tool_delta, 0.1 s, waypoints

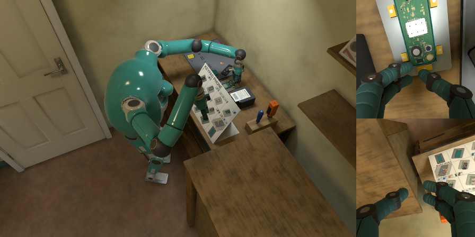R 100 1039 757, 26 97 -1, -12 4 99, 22, tips 0 -20 145, 12 19 146, -12 19 147. L 361 1401 1316, 0 100 0, -20 0 98, 8, tips 0 13 145, 12 -12 147, -12 -12 147. Base. Camera 2275, -2 82 58, 100 3 0

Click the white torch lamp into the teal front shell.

R500500500501500500499t500500500i500499500m500500500 L500500500500500500501t500500500i500500500m500500500 B500500500
